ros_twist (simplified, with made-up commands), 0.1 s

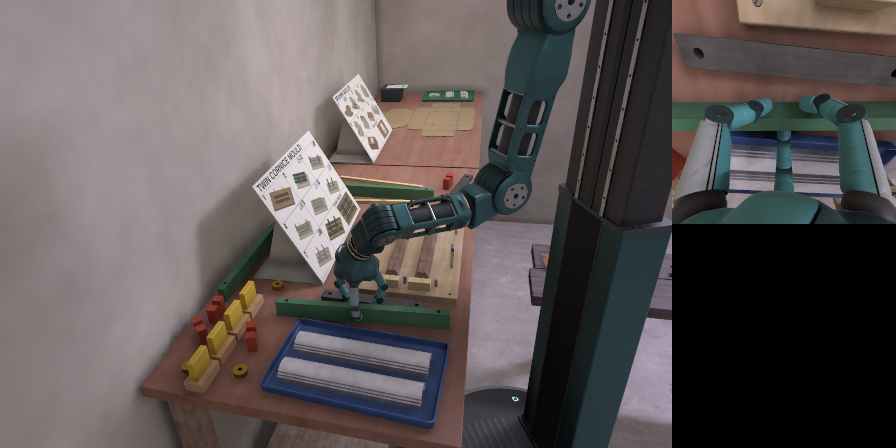R 438 8 31, 0 0 -100, -65 76 0, 34, tips 0 -25 153, 26 15 152, -18 11 155. Base. Camera 543 848 701, -7 -88 -47, -99 12 -8

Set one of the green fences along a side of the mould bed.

twist: {linear: {x: 0.000, y: 0.000, z: 0.000}, angular: {x: 0.00, y: 0.00, z: 0.00}}
gripper: {position: 0.017}
thumb: {thumb_x: 0.000, thumb_y: -0.035, thumb_z: 0.002}
index: {index_x: 0.000, index_y: 0.000, index_z: 0.000}
middle: {middle_x: 0.000, middle_y: 0.000, middle_z: 0.000}
cmd_vel: {linear: {x: 0.000, y: 0.000}, angular: {z: 0.00}}
